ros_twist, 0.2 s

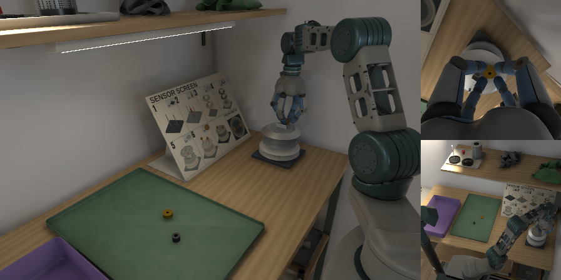R 475 -422 142, 0 0 -100, -100 9 0, 27, tips 0 -25 157, 22 0 156, 0 21 157, -24 0 157. Base. Camera 119 498 532, 55 -71 -45, -80 -60 -3

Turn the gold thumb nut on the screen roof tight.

twist: {linear: {x: 0.001, y: -0.002, z: 0.009}, angular: {x: 0.00, y: 0.00, z: 2.12}}
gripper: {position: 0.032}
thumb: {thumb_x: 0.000, thumb_y: -0.005, thumb_z: -0.001}
index: {index_x: 0.005, index_y: 0.000, index_z: -0.001}
middle: {middle_x: 0.000, middle_y: 0.007, middle_z: -0.002}
ring: {ring_x: -0.005, ring_y: 0.000, ring_z: -0.002}
cmd_vel: {linear: {x: 0.000, y: 0.000}, angular: {z: 0.00}}
